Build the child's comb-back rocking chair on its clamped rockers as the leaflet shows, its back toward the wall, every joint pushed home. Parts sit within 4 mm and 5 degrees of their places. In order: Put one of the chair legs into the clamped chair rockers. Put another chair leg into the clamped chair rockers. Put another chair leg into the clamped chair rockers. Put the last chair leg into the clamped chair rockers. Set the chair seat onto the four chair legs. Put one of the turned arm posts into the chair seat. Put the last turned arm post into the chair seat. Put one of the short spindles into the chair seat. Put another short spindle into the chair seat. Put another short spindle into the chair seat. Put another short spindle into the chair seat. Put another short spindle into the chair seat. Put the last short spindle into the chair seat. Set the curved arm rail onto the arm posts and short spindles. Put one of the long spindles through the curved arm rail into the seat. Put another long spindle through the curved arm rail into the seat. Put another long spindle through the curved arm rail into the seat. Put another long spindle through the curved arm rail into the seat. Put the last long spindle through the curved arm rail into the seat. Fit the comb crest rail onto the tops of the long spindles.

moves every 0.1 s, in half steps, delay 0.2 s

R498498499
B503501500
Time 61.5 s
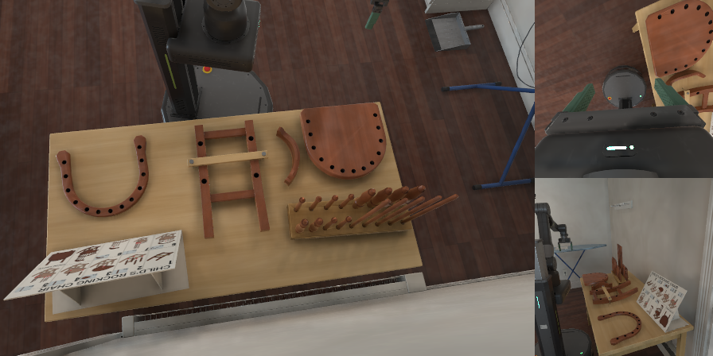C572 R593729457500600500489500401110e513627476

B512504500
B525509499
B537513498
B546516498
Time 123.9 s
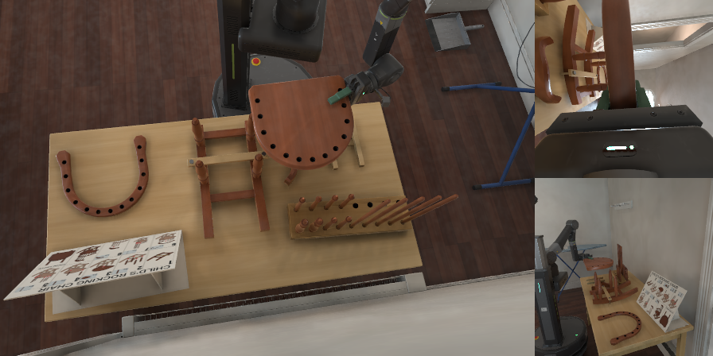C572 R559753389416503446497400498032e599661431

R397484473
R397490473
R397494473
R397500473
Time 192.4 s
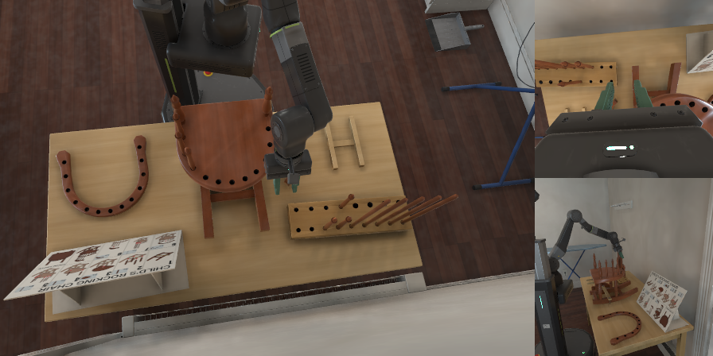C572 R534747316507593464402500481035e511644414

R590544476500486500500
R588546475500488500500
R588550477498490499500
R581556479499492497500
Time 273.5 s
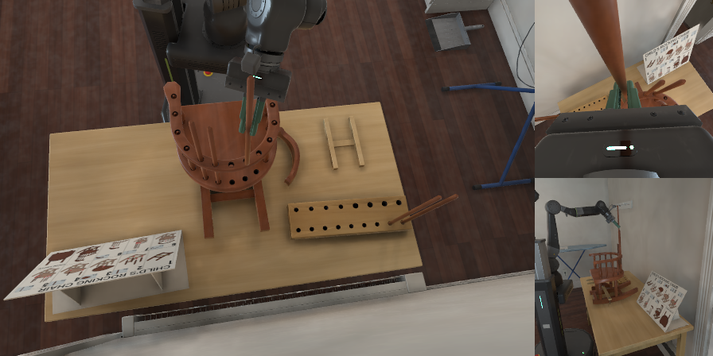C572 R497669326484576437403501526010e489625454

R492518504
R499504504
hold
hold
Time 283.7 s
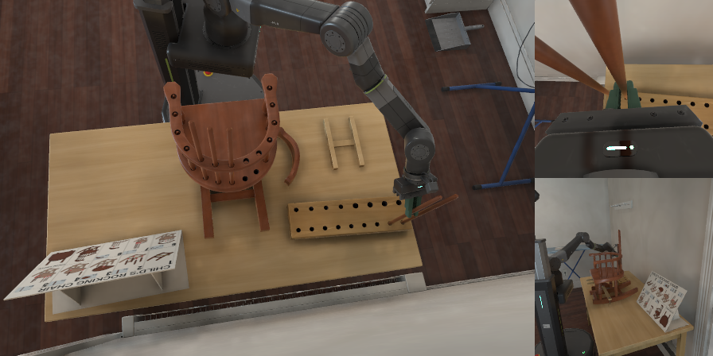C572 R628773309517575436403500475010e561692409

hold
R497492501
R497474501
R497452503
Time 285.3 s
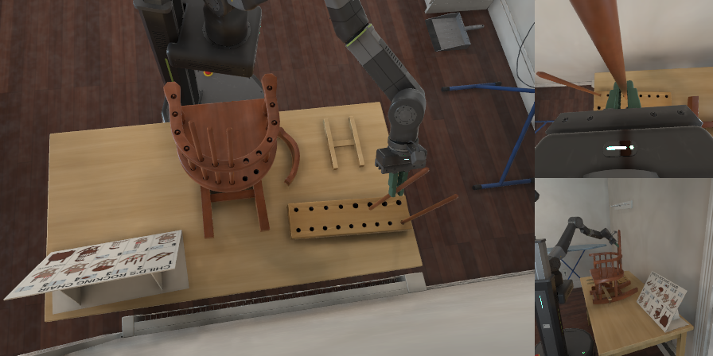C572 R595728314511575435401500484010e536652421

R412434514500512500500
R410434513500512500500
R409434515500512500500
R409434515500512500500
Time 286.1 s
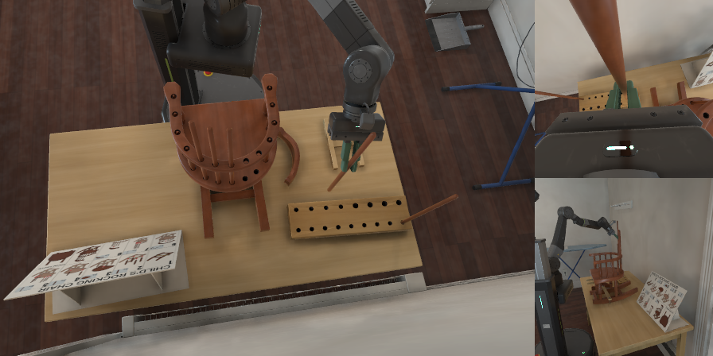C572 R553698321499575434400501503010e512633436

R408436517501512503500
R410436518500510500500
R408438517500508500500
R408440517500508500500
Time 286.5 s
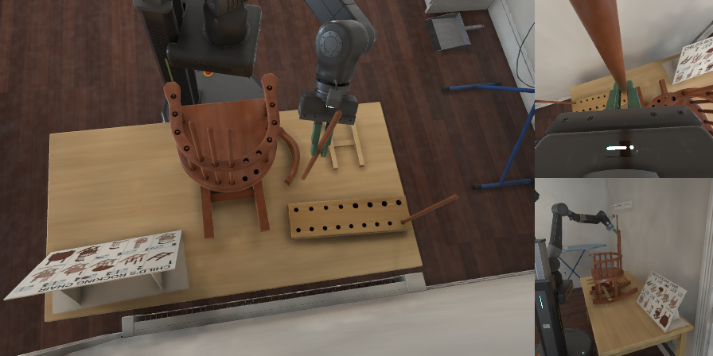C572 R535685323494575435400500510010e501628445

R408442517500506500500
R408448517500506500500
R410460518
R420474515499504502500
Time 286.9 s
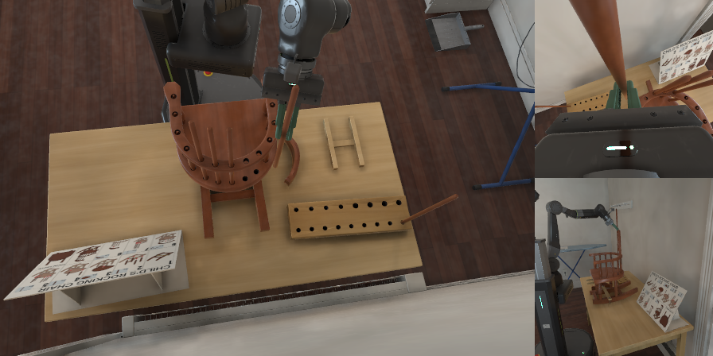C572 R515673327491576435401501514010e493625453

R445498511
R472516507
R490512503500502500500
R499504504
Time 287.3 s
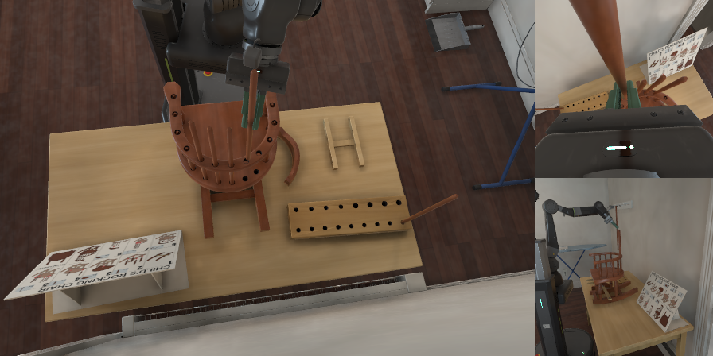C572 R502672329489575435401500516010e489624457

hold
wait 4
R503500503
hold
hold
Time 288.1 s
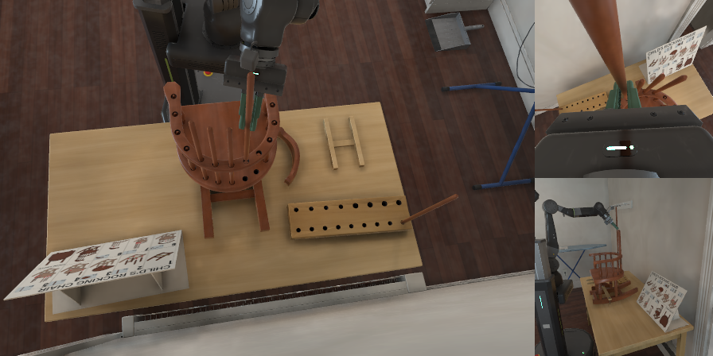C572 R502673329489576435401500517010e489624457

hold
R499508504
R498518506
R498524506498500499500
R500528506
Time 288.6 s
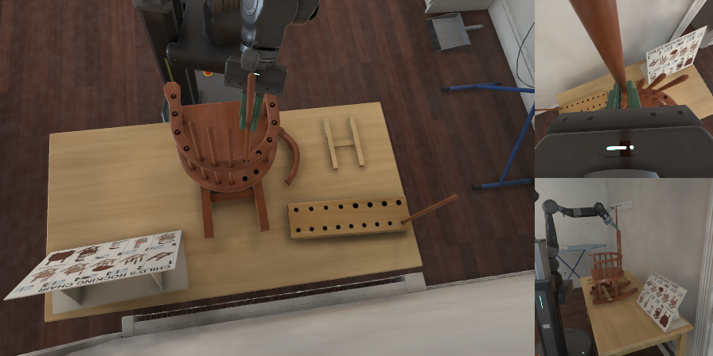C572 R502674329489576435401500517010e489624457

R500540504
R501552503
R499560502
R499560502
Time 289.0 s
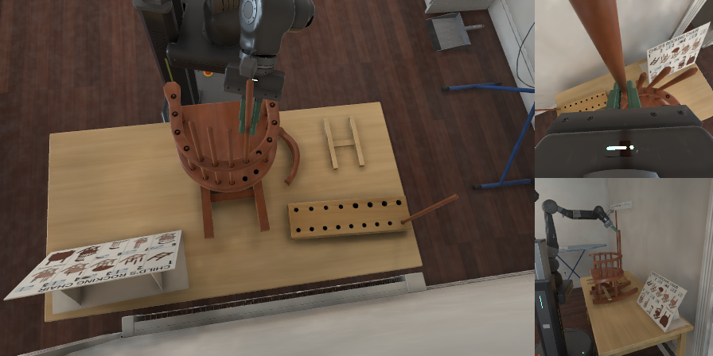C572 R502682330489575435401501517010e489624456

R501560503
R501560503
R501560503
R501558503
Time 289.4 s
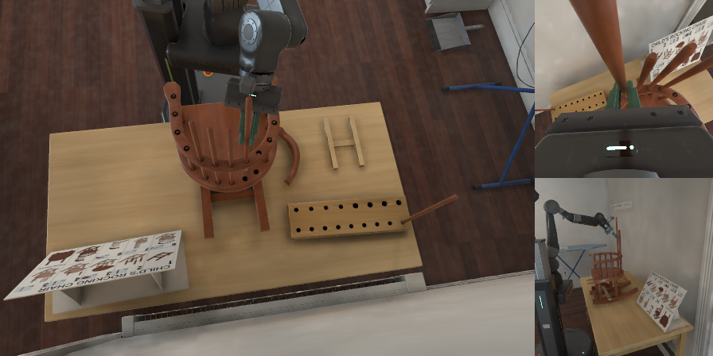C572 R502696330489575435401501517010e491625453

R500552504
R500546504
R500536504
R499528502
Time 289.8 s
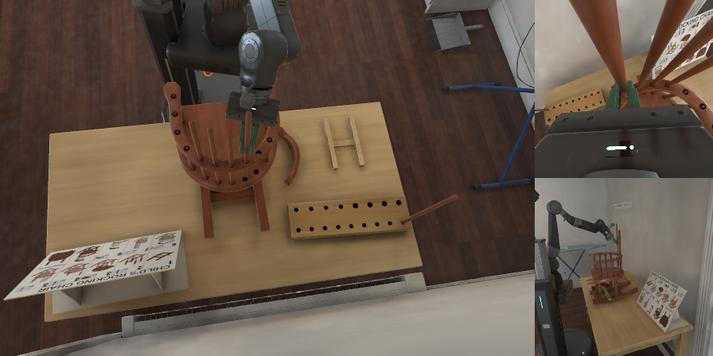C572 R502709330489575435401500517010e492626449

R499522502
R501522503
R501522503
R501518503
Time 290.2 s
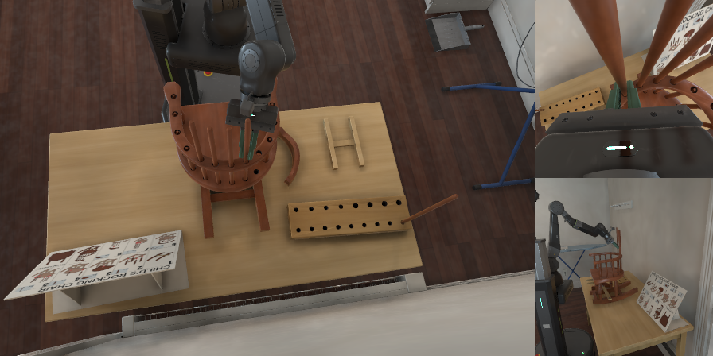C572 R502715330489575435401500517010e493627446

R501510503
hold
hold
hold
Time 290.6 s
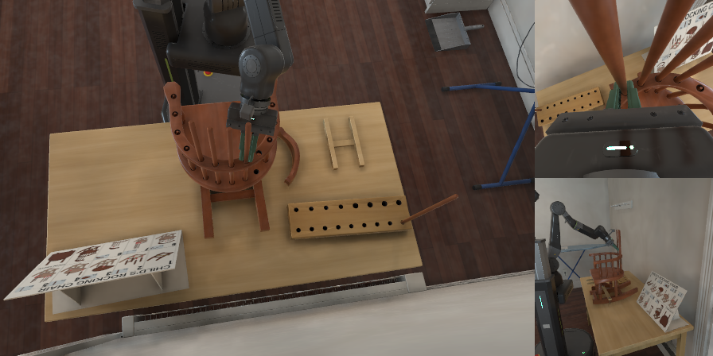C572 R502718330489575435401500517010e493627445

R499502502500500500512
hold
hold
hold
hold
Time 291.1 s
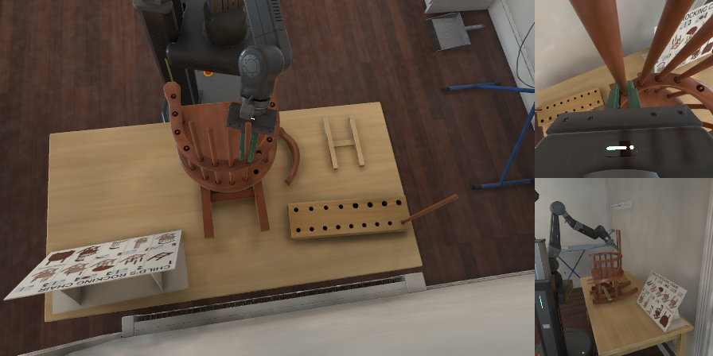C572 R502718330489575435401500517010e493627445

hold
hold
R501498503
hold
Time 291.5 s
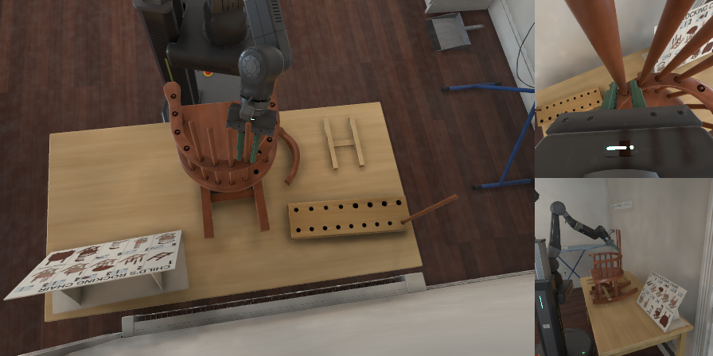C572 R502719330489575435401500517022e493627444

hold
R505498527
R508498552500500500508
R516496572500498500500
R523498575
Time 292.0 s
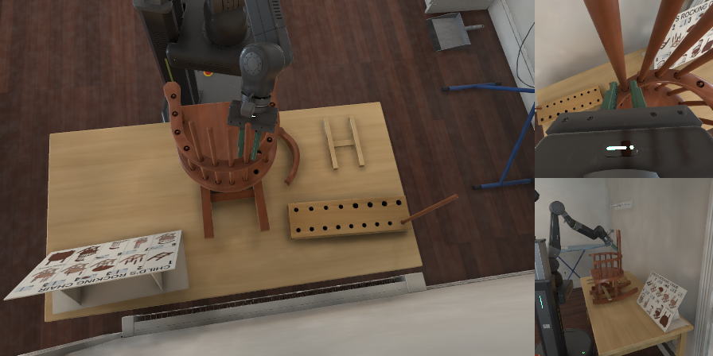C572 R503719335489575435401500517022e492626449

R544498566500498500500
R565496548500496500500
R587494524500494500500
R599498503503494499500
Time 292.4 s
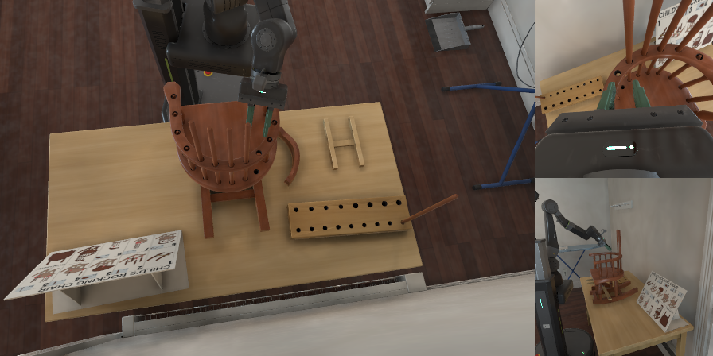C572 R512718349490575434401500515030e491624458

R606508486503494499500
R606518480500492500500
R604528479500490500500
R601534480500490500500
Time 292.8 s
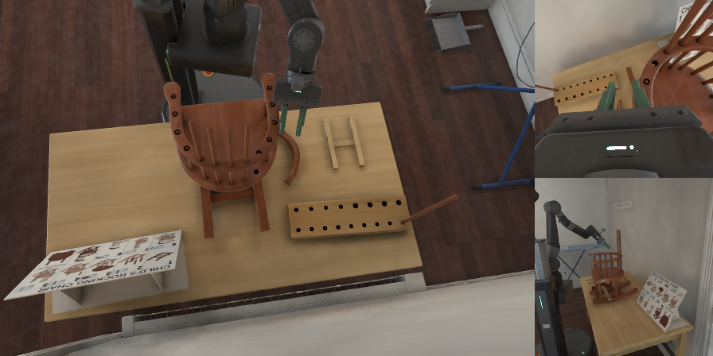C572 R535720347493575435401500510030e500626451

R599540480498488499500
R597546481499484497500
R594548482501482498500
R594550482500482500500
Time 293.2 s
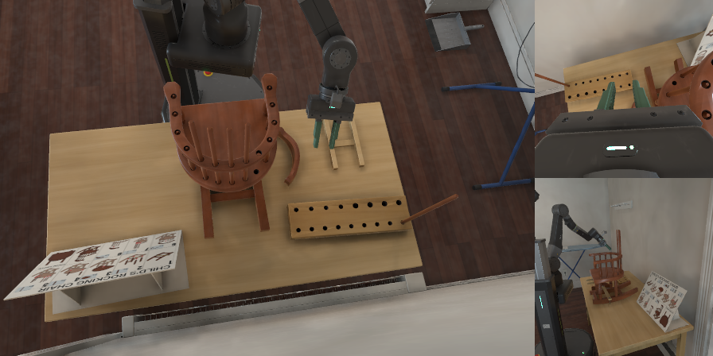C572 R560730341501575434400500499030e514632441

R592552481500480500500
R592552481500476500500
R592552483498476499500
R592554483499476497500
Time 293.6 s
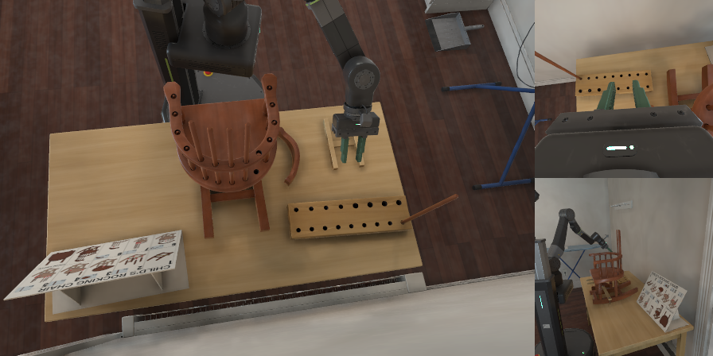C572 R578741337509576435401499486030e527641431

R592556483501474498500
R591554481500474500500
R589552478498476499500
R591552479499478497500
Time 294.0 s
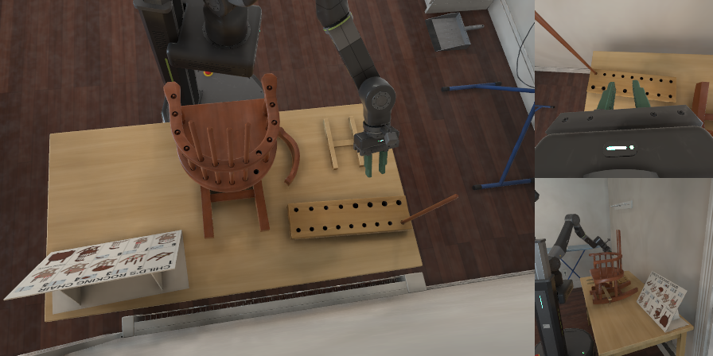C572 R599754332521576438405500467030e540653423

R590552476500480500500
R589550474500482500500
R588546471500484500500
R583542467498488499500
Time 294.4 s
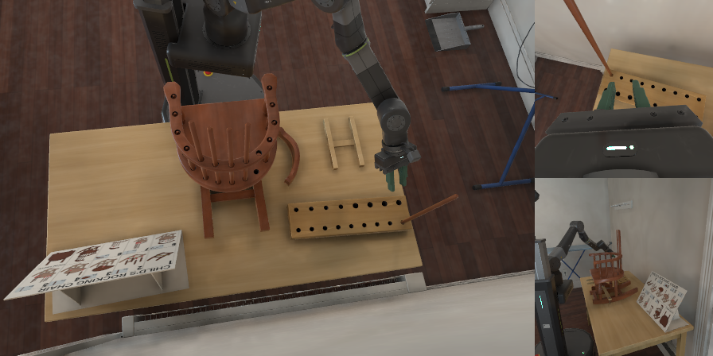C572 R620766326530576442412500453030e552669417

R566530467499490497500
R543516471501494498500
R519502484
hold
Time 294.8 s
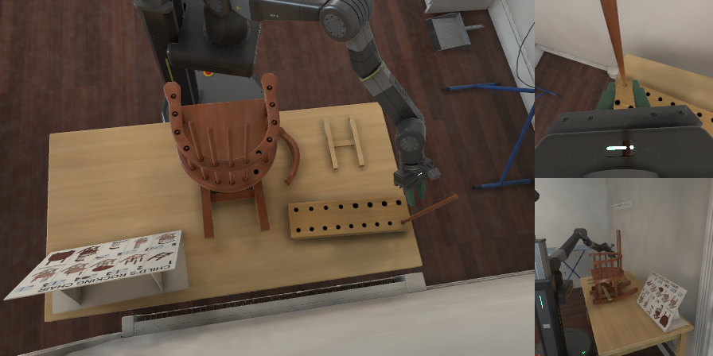C572 R635773319535576445415500447030e560685412

hold
hold
hold
hold
R497496501
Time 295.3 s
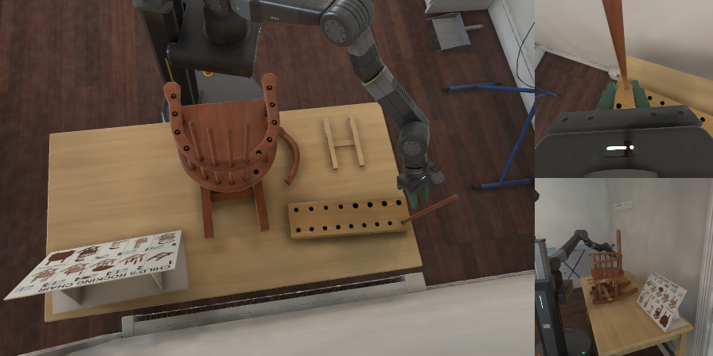C572 R635773318535576445415500447030e561686412

R496496500
hold
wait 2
R510496485
R520496469498498499500
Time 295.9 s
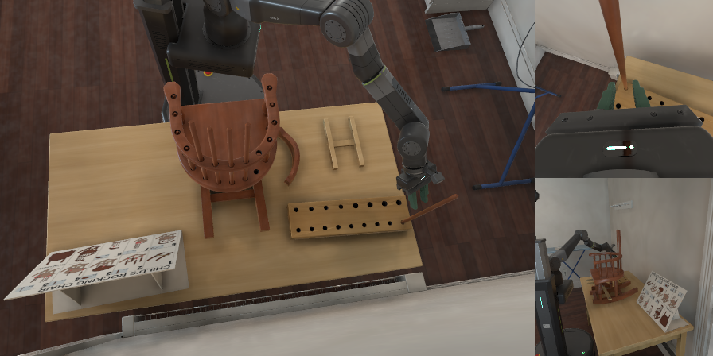C572 R635773318535576445415500447030e560686412

R521500467
R515496476
R507496488
hold
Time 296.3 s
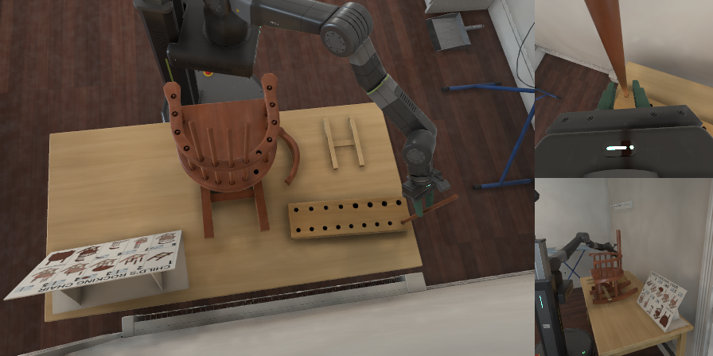C572 R639773311536575445416500446030e562695409

R499496502500500500500
R499496504500500500470
hold
hold
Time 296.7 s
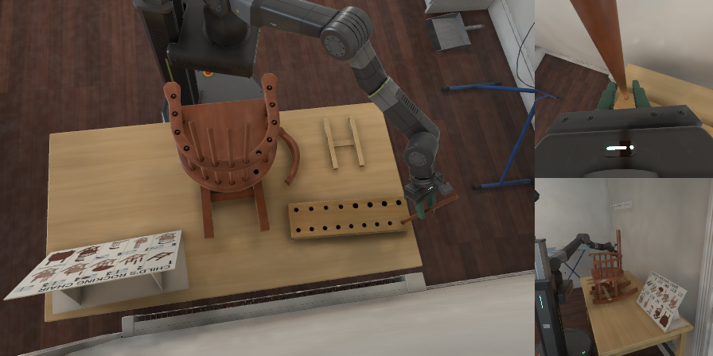C572 R640773311535575445416500446030e563696408

R499496502
hold
hold
hold
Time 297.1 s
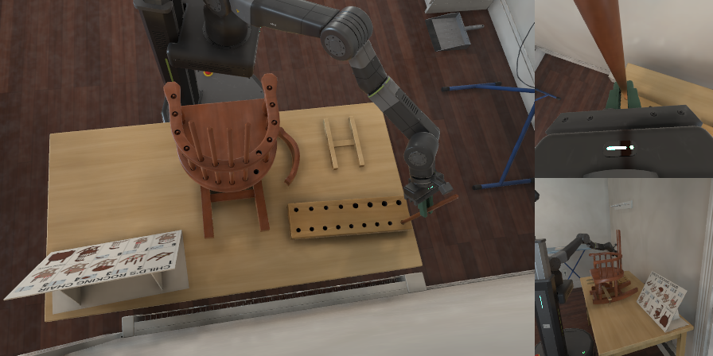C572 R640773311535575445416500446010e563696408

hold
R497474501
R497448501
R497434503
R490436505500502500500
R469430508500506500500
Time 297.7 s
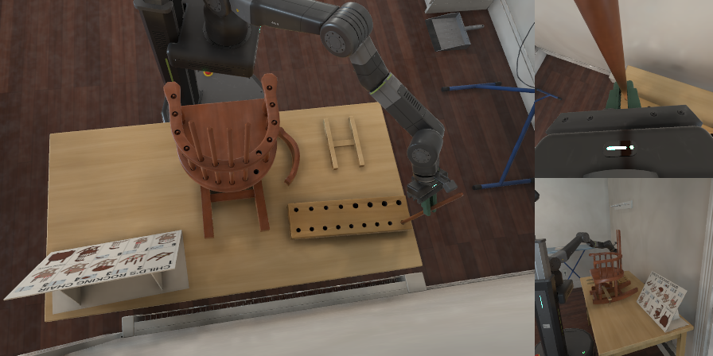C572 R639763311535575445416500446010e561691409

R445424511500508500500
R424422514500508500500
R415428515500510500500
R408432517499512502500
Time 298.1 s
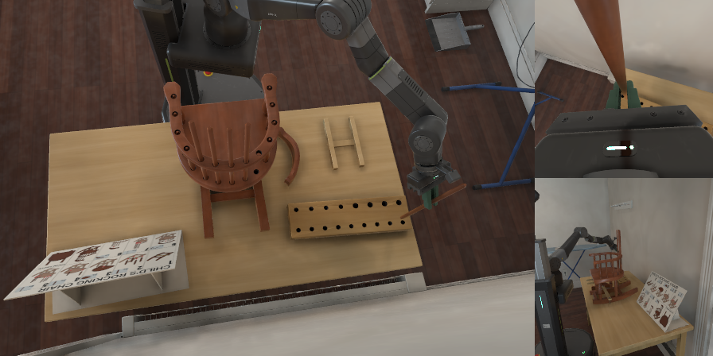C572 R626747313532575443413500451010e554674413

R406436516499514502500
R406438518500516500500
R404440517502516501500
R404440517502518501500
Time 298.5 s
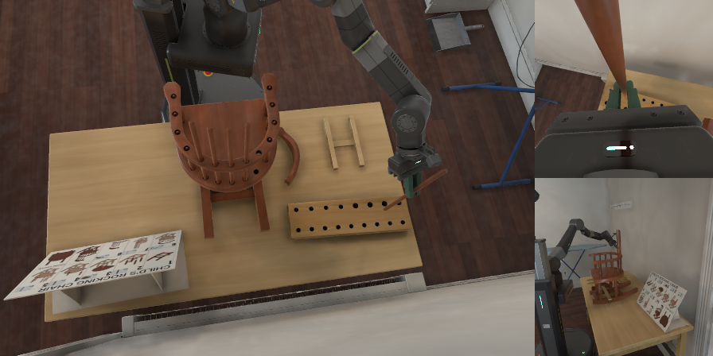C572 R609735316527575439409500460010e541657420

R404440517500520500500
R404440517500522500500
R404438517500522500500
R406438518500522500500
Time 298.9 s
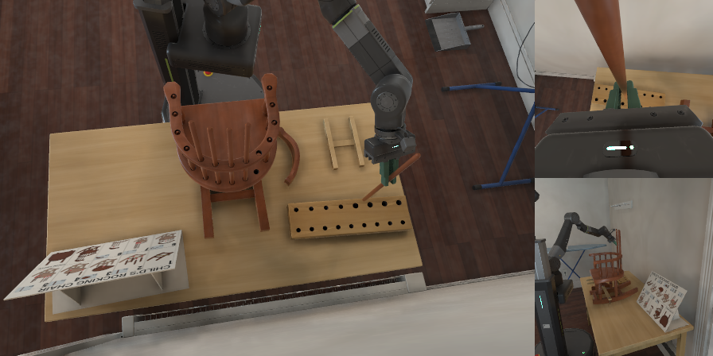C572 R587722320518575437404500473010e528644427

R406436518500522500500
R406436518499522502500
R406436518499522502500
R408434517500520500500
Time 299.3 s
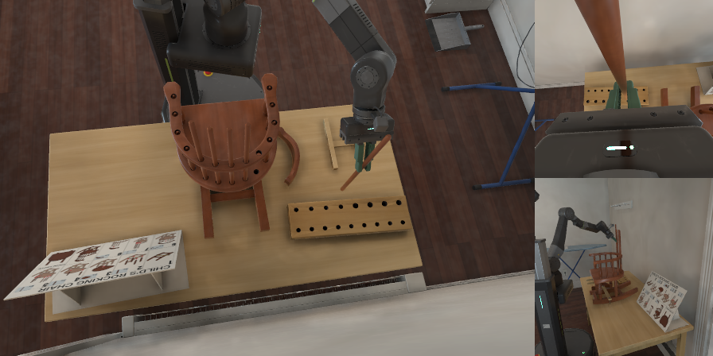C572 R567708324507575434401500490010e516635436

R410432518500518500500
R411432520502516501500
R411432520502514501500
R412432518500512500500
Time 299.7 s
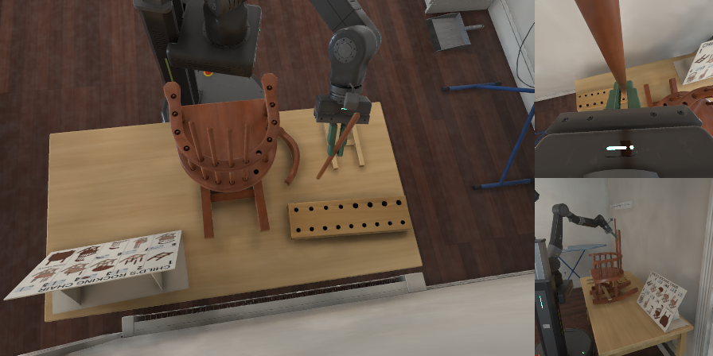C572 R547694327498575434400500503010e505629444

R412432518499512502500
R410432518499510502500
R412436518500508500500
R414448519500508500500
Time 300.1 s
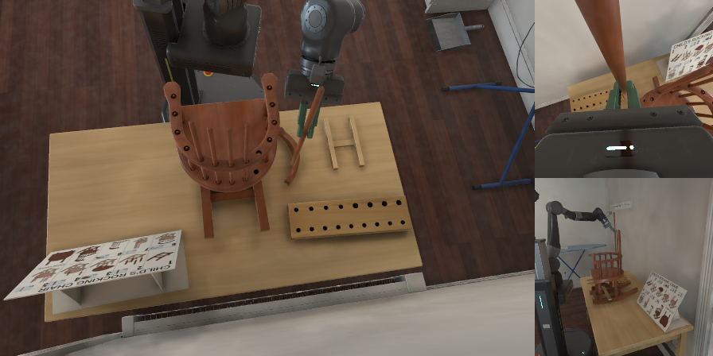C572 R527679331492576435401500512010e495625453

R423462518500506500500
R446488514499504502500
R471508508
R490510505500502500500
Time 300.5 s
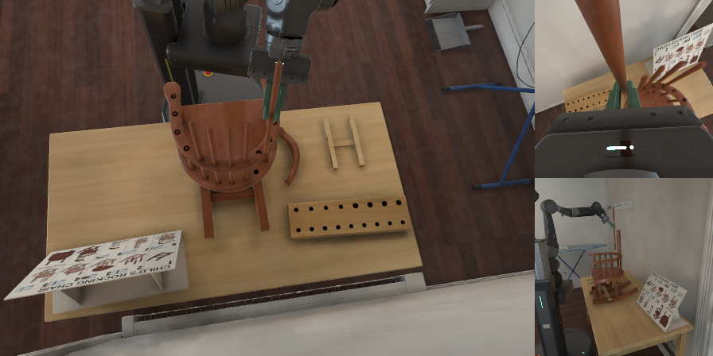C572 R511671335490576435401500516010e489624460

hold
hold
hold
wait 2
R503500503
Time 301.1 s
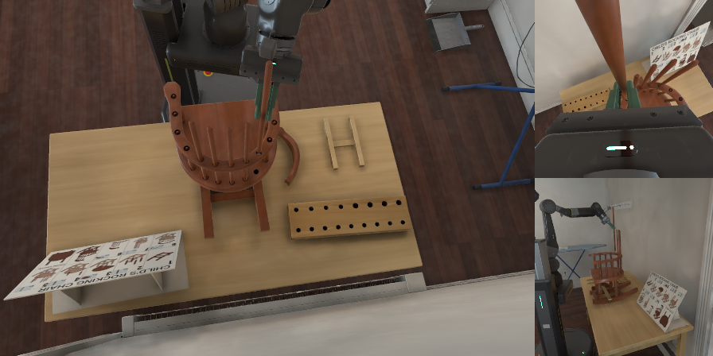C572 R509672335489576436401500517010e489624460

hold
hold
hold
R500510504
R500520506497500501500
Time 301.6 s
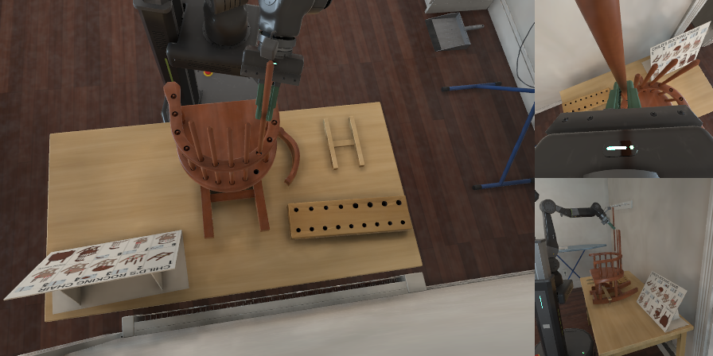C572 R510673335489576435401500517010e489624460

R500524506
R500526504
R499538502
R499552502
